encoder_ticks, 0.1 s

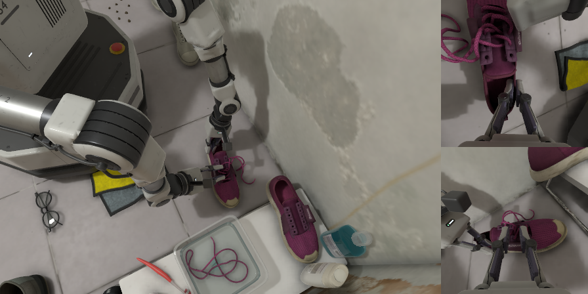R joints 95 -4 96 138 -61 27, 597 -85 115, 59 63 -51, 48 -78 -41, 20. L joints 96 -20 75 53 -30 -88, 539 6 64, -10 -35 -93, -85 -46 26, 4. Torso joints 30. Camera 648 -360 947, -8 40 -91, 95 32 5
3124,2002,3143,3614,1355,2360,20,3144,1820,2901,2646,1708,1045,4,30

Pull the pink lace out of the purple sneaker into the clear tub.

3112,1996,3130,3619,1356,2361,20,3140,1821,2901,2657,1711,1032,0,30
